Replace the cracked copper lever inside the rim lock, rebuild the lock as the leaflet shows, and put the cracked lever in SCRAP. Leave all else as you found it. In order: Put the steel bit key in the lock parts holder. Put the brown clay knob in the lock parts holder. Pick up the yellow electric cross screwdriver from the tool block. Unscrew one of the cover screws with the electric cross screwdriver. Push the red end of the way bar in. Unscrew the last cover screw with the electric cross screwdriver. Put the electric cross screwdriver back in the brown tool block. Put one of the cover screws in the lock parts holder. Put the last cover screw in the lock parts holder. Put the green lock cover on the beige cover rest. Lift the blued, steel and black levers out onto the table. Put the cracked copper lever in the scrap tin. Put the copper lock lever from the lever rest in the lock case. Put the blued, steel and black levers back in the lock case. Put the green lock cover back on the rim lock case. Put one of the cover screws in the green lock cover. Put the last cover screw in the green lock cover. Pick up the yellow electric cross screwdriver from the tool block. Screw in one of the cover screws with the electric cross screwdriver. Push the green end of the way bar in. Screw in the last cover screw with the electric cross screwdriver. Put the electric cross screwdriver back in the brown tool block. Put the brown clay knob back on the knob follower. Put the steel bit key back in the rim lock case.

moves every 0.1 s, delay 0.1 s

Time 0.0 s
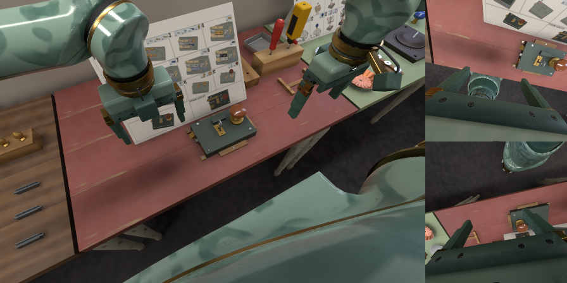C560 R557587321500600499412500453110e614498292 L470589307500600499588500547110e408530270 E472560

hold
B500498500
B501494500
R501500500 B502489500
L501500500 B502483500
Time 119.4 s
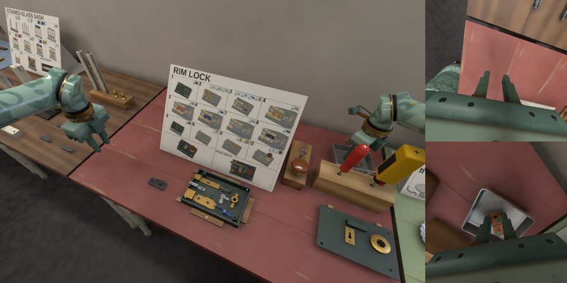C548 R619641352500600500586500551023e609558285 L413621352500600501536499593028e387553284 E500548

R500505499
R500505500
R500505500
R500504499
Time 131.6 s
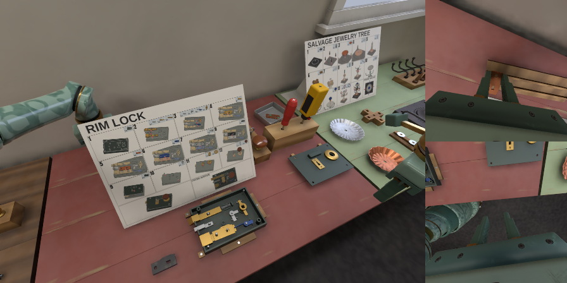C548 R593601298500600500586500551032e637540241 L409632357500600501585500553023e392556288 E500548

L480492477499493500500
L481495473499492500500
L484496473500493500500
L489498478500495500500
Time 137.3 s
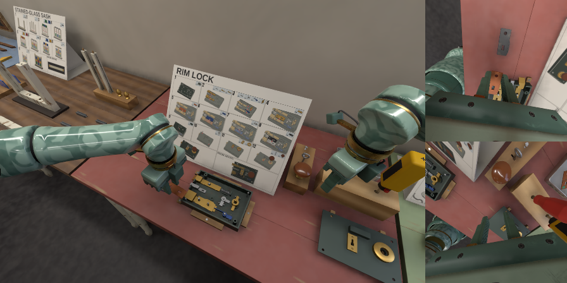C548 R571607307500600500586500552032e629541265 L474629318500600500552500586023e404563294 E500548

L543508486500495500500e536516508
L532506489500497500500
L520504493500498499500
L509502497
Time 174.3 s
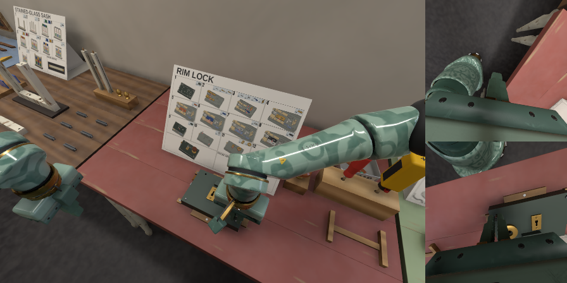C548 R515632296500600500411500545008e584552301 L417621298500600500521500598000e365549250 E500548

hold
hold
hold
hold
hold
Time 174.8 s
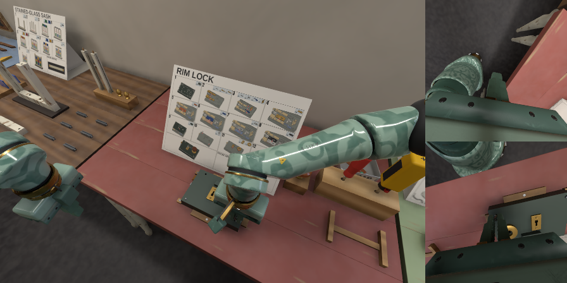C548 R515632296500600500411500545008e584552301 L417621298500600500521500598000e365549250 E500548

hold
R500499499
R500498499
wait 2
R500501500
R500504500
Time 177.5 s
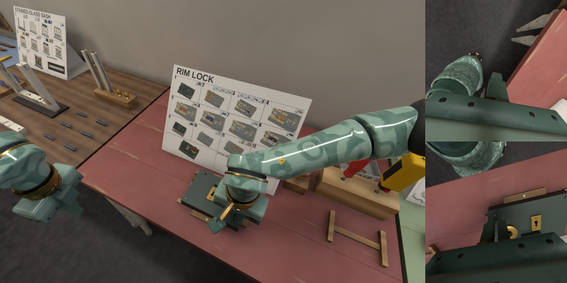C548 R515632296500600500411500545008e583552301 L417621298500600500521500598000e365549250 E500548

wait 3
R500499500
hold
R500501500
R500504500
R500505499
R501505499
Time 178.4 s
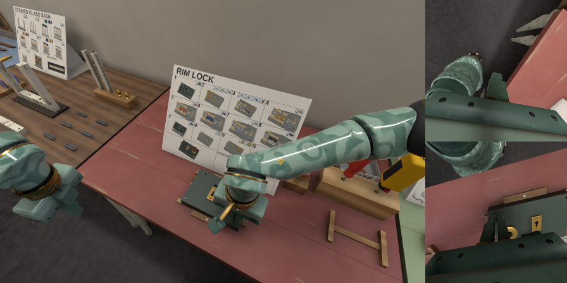C548 R515634296500600500411500545008e583552301 L417621298500600500521500598000e365549250 E500548

R501506499
R501506499
hold
R500500500500500500500
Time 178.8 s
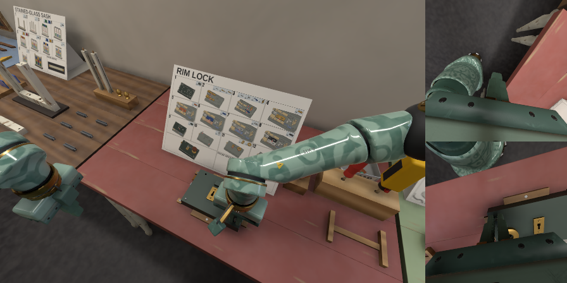C548 R515636296500600501411499545008e583554301 L417621298500600500521500598000e365549250 E500548

R500499499
hold
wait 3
R500499499500500500514
hold
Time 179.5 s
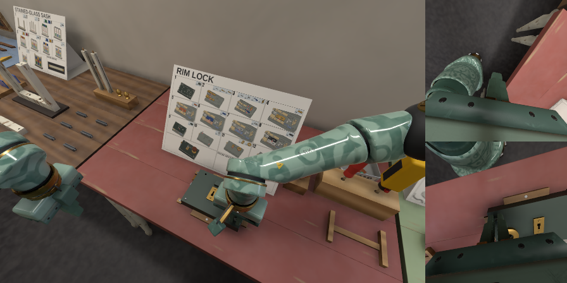C548 R515635296500600501411499545022e583554301 L417621298500600500521500598000e365549250 E500548

hold
hold
R501495500
R502489500500501500500
R507483498500507499500
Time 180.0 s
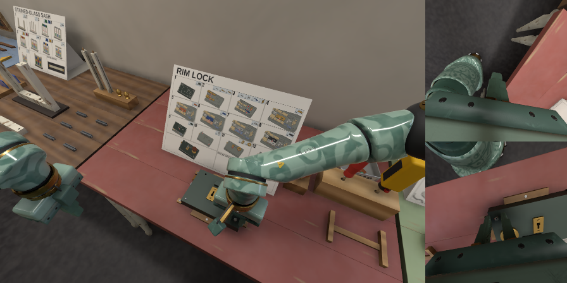C548 R515633296499600501411499545022e584552301 L417621298500600500521500598000e365549250 E500548

R515481496500515499500
R525482496500525500500
R532486496500534500500
R535488500500539499500
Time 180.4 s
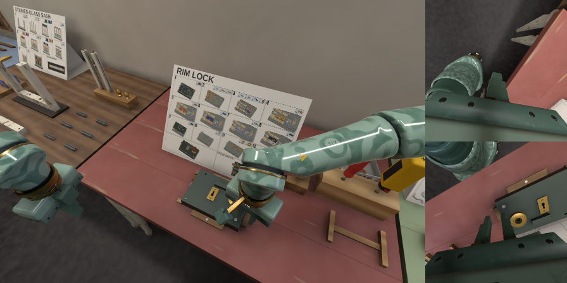C548 R525626295500600501432500573022e594549297 L417621298500600500521500598000e365549250 E500548

R535489505500540499500
R536489508500540499500
R537489509500540499500
R539489508500540499500
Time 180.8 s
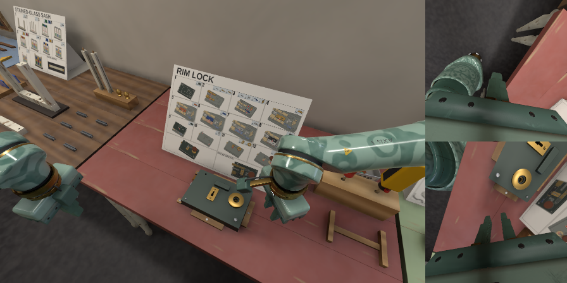C548 R538622298502600500478500597022e606549290 L417621298500600500521500598000e365549250 E500548

R541489507500540499500
R545489505500540499500
R547489502500540499500
R549490497500540499500
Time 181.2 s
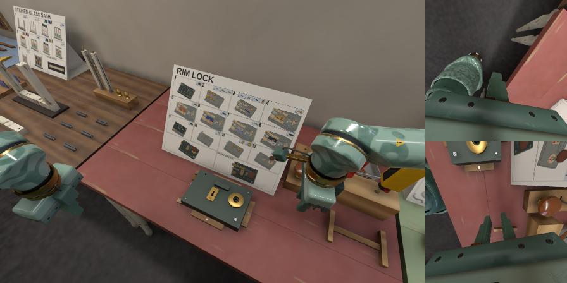C548 R559617300502600499544500590022e623547273 L417621298500600500521500598000e365549250 E500548

R549489494500540499500
R548489491499540499500
R544489489499540499500
R532489490499540499500
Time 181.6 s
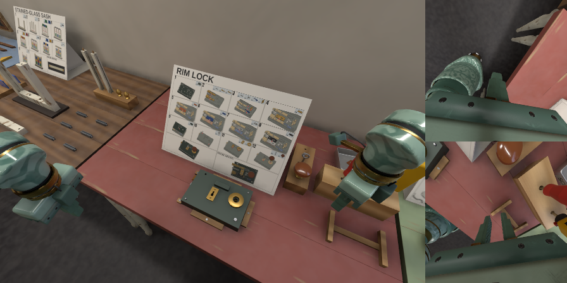C548 R577613298502600497583500556022e632545258 L417621298500600500521500598000e365549250 E500548

R518489493499540499500
R503489499499540499500
R493489506499540500500
R490489517499540500500
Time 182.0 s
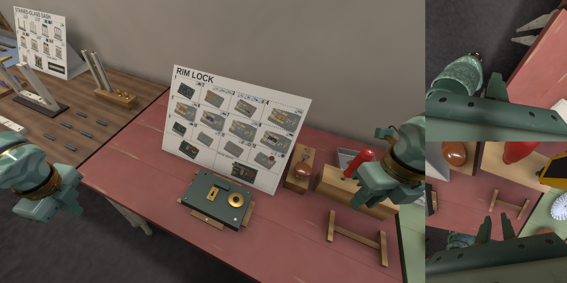C548 R583608296501600495600499499022e635544249 L417621298500600500521500598000e365549250 E500548

R492489526499540500500
R494489534500540500500
R495489538500541500500e489499526
R496489541500541500500
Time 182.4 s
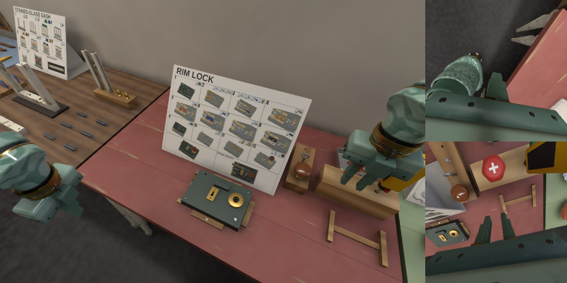C548 R580603310497600495577499437022e631544260 L417621298500600500521500598000e365549250 E500548

R497488541500540500500
R497489541500540501500
R497489541500540501500
R497491541500540500500
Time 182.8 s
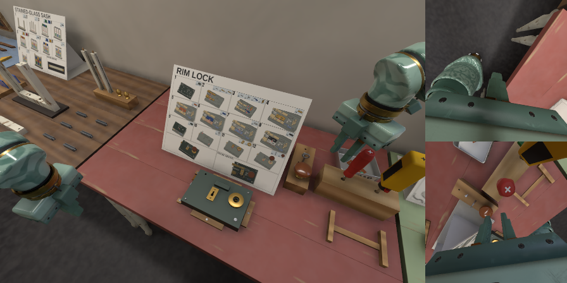C548 R579599326495600497535499406022e627545268 L417621298500600500521500598000e365549250 E500548

R497492541501540500500
R497495540501539500500
R498499537501536500500
R499508529501528500500
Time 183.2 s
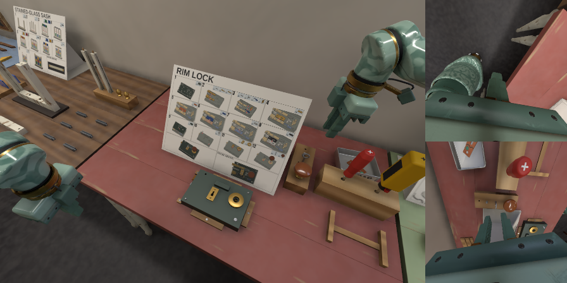C548 R577596345494600501472499404022e616546281 L417621298500600500521500598000e365549250 E500548

R500519519501519500500
R500529509501509500500
R500535503
R501538500
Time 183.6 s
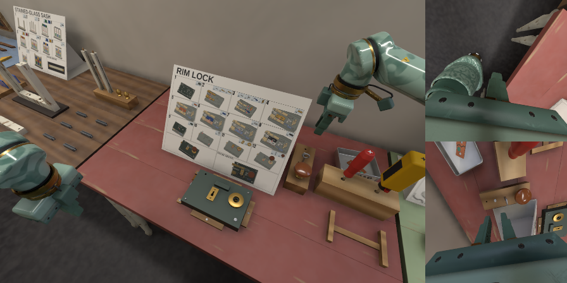C548 R577608350494600502455499411022e613552284 L417621298500600500521500598000e365549250 E500548

R501537499
R500536499
R500533500
R501525500
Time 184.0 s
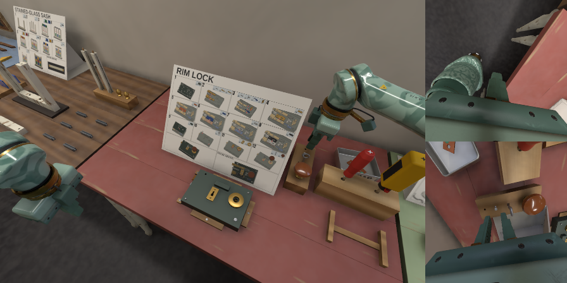C548 R577623350494600502456499410022e611560283 L417621298500600500521500598000e365549250 E500548

R501516500
R500507499
hold
hold
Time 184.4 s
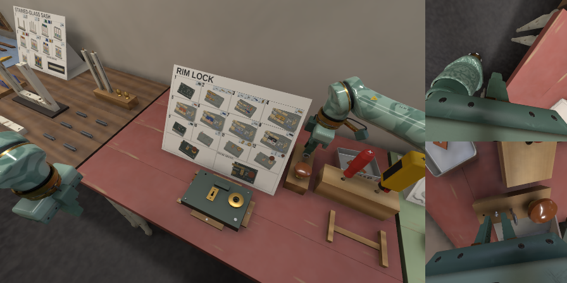C548 R577628350494600502456499410022e610562283 L417621298500600500521500598000e365549250 E500548

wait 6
R500502500500501499500
R500505500
R499508500
R500509499
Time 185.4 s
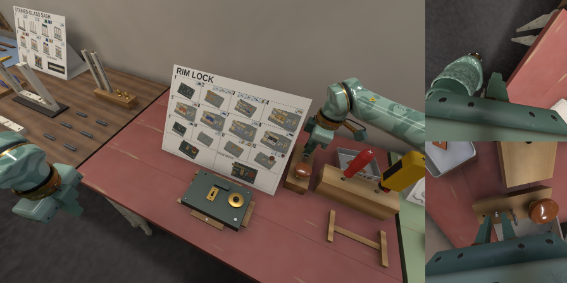C548 R577629350495600502455500411022e610563283 L417621298500600500521500598000e365549250 E500548

R500507499
R500504500
R500502500
hold
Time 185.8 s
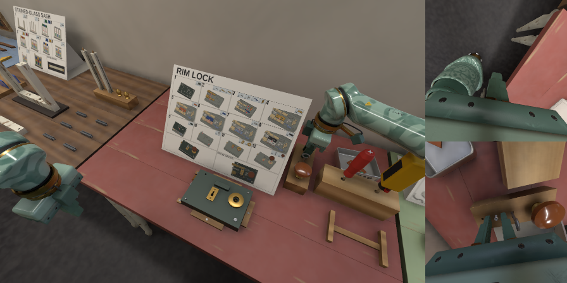C548 R577632350495600503455500411022e609564283 L417621298500600500521500598000e365549250 E500548

hold
R500499499501500500478
hold
hold
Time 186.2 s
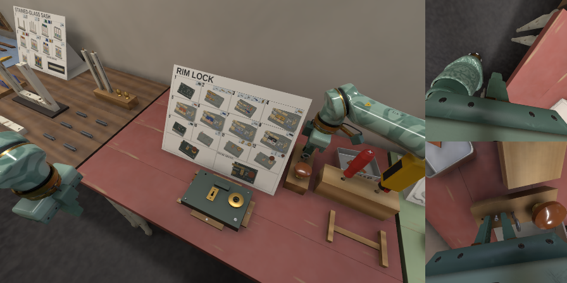C548 R577632350495600503455500411011e609564283 L417621298500600500521500598000e365549250 E500548

hold
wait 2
R500497500
R500495500
R500491500
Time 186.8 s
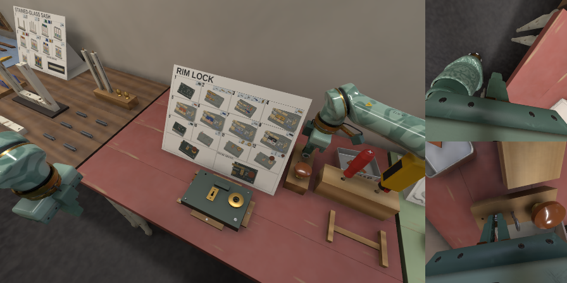C548 R577631350495600503455501411008e610564283 L417621298500600500521500598000e365549250 E500548

R500487499
R500483499
R500478499
R499471499
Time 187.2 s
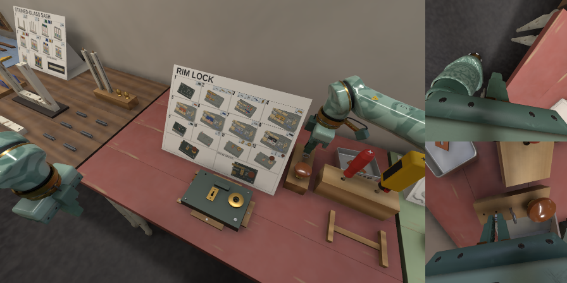C548 R577626350495600503455501411008e611562283 L417621298500600500521500598000e365549250 E500548

R499464499
R500459499499500501500
R499457499
R498457497
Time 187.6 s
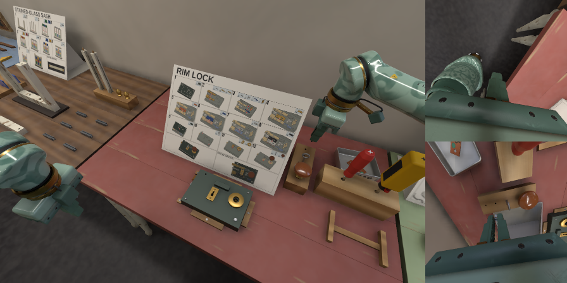C548 R577608350494600503455500411008e613553283 L417621298500600500521500598000e365549250 E500548

R495461493500498500500
R488470482500495500500
R481480472500492500500
R475490464499490500500
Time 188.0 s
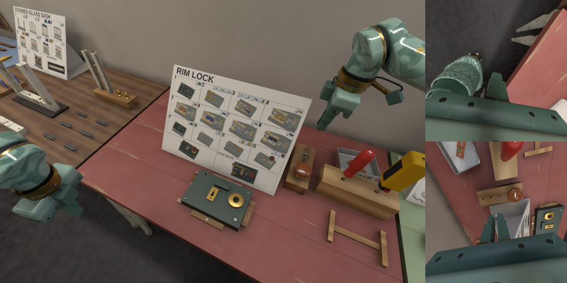C548 R572595343494600503461501408008e616547281 L417621298500600500521500598000e365549250 E500548

R470498460499488500500
R466508464499487500500
R462515472499487500500
R457520485499488500500
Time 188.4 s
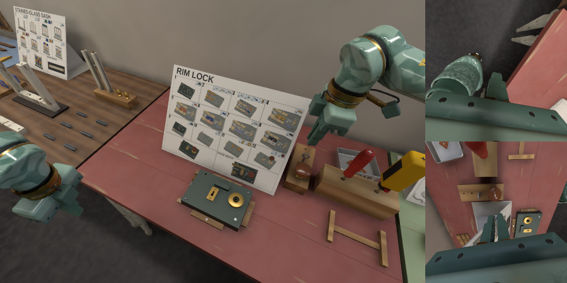C548 R560596330494600502476501403008e618548280 L417621298500600500521500598000e365549250 E500548

R454522496500488500500
R452523502500488500500
R452522504500489501500
R452522505500489501500
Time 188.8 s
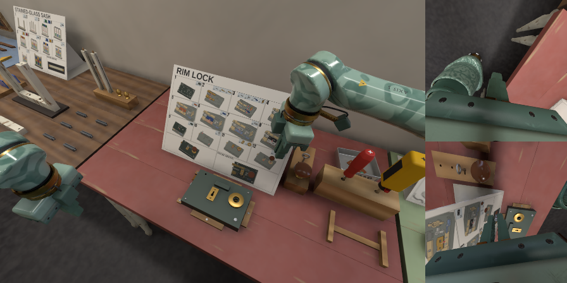C548 R538606328494600500495499400008e603555291 L417621298500600500521500598000e365549250 E500548

R451523505501488501500
R451522506501488500500
R451522506501489500500
R451523505501489501500
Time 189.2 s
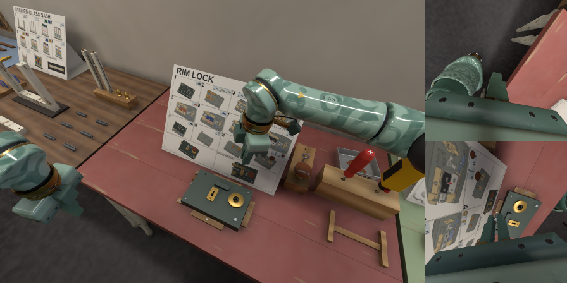C548 R517616331494600499512499401008e585560298 L417621298500600500521500598000e365549250 E500548

R452523505501488501500
R456522506501489501500
R461521505501491500500
R473517503501494500500
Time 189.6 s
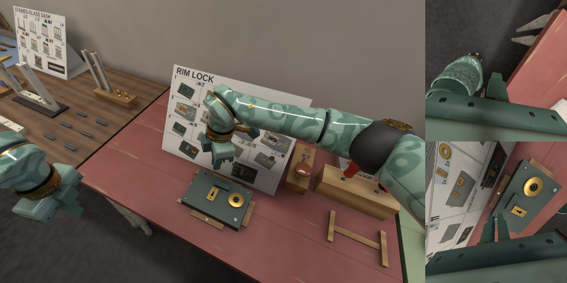C548 R498626333494600497528499404008e566564301 L417621298500600500521500598000e365549250 E500548

R485511502501496501500
R494505501
R499501500500500500500
hold
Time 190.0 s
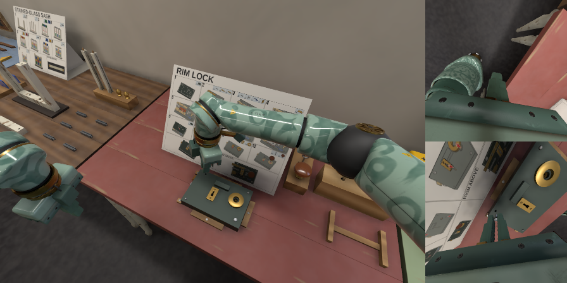C548 R494629333494600498531500405008e562566301 L417621298500600500521500598000e365549250 E500548

hold
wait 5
R500501500
R500504500
R501505500
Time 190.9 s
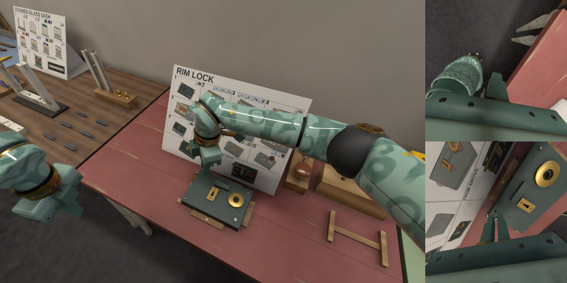C548 R494629333494600498531500405008e561566301 L417621298500600500521500598000e365549250 E500548

R501505500
R501505500
R500505500
R500505500
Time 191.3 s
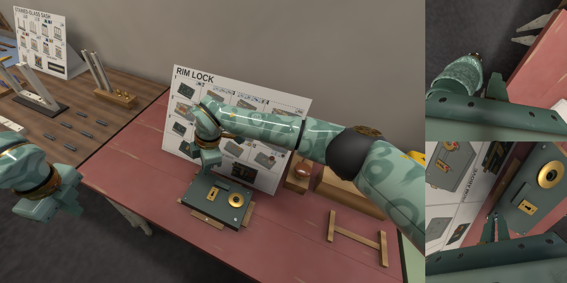C548 R494632333494600498531500405008e561567300 L417621298500600500521500598000e365549250 E500548

R500505500
R500506499
R500506499
R500505500
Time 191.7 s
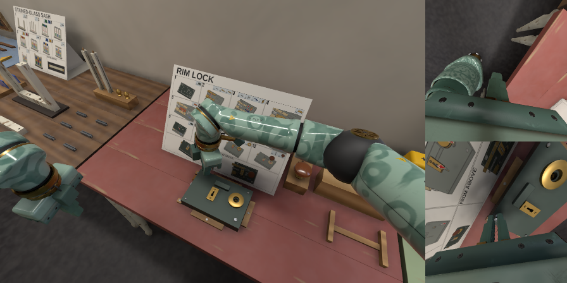C548 R494634333494600498531500405008e561569300 L417621298500600500521500598000e365549250 E500548

R500505500
hold
R500501500
R500499500
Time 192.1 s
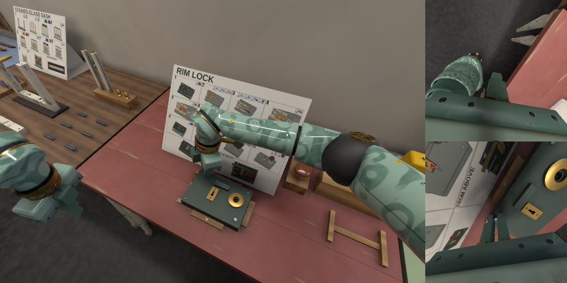C548 R494636333494600498531500405008e560569299 L417621298500600500521500598000e365549250 E500548

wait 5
R500499500500500500514
hold
hold
hold
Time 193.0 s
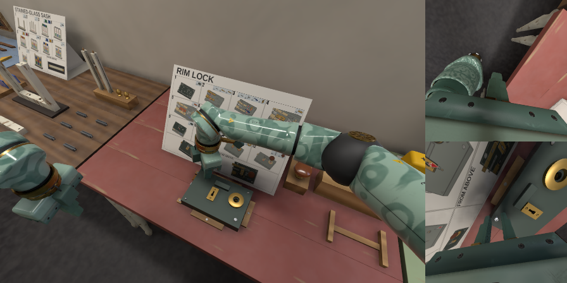C548 R494636333494600498531500405022e560569300 L417621298500600500521500598000e365549250 E500548

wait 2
R501495499
R502488499500499500500
R510479498500494500500
R520474496500489500540
R533471493501482500540
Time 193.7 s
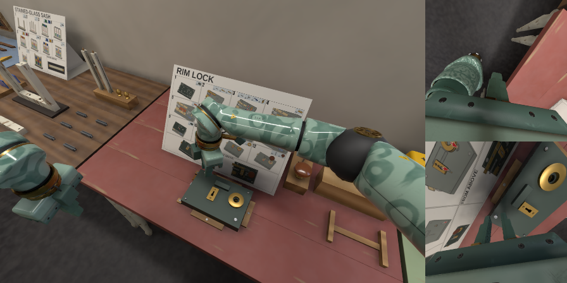C548 R497629333494600497536500407022e566565301 L417621298500600500521500598000e365549250 E500548

R543472491500476499540
R549472490500473499516
R550472490500472499500
R551473490500471499500
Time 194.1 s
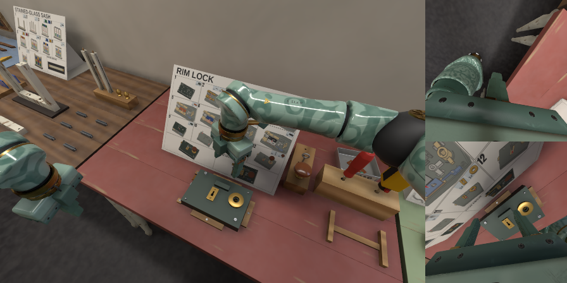C548 R512619330495600497562501421074e581557301 L417621298500600500521500598000e365549250 E500548

R552473490500471499500
R552473490500471499500
R552474490500471499500
R552476490501470499500
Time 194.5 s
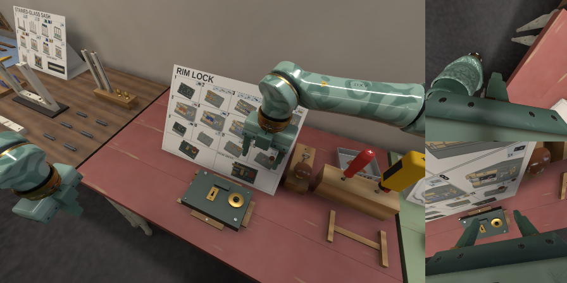C548 R534608326498600497589501454074e600546294 L417621298500600500521500598000e365549250 E500548

R553478490501470500500
R554480490500470500500
R554480490500470499500
R554480490501469499500
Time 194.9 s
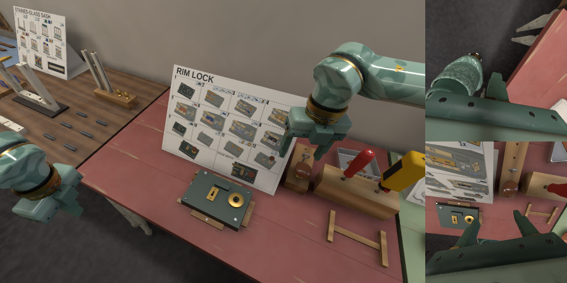C548 R559597322499600497600501501074e620536278 L417621298500600500521500598000e365549250 E500548

R554480490501469500500
R554481489501469500500
R554483489501469500500
R555484490501469499500
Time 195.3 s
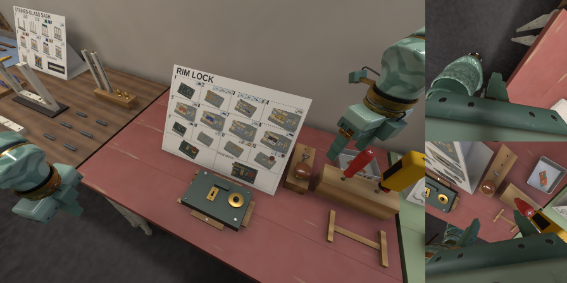C548 R582589318500600499589501545074e631533261 L417621298500600500521500598000e365549250 E500548

R555485491501469499500
R553490491501470500500
R550495491501472500500
R538500493500479499500
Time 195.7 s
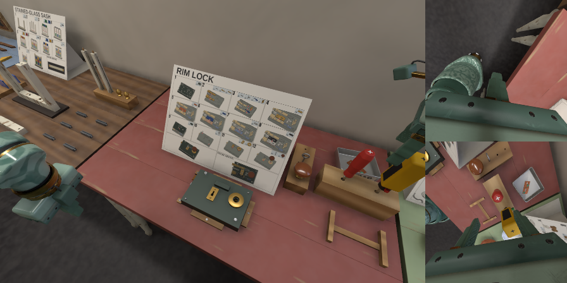C548 R604584314499600500561500579074e636534246 L417621298500600500521500598000e365549250 E500548

R525502495500486499500
R512501498500493500500
R505500499
hold
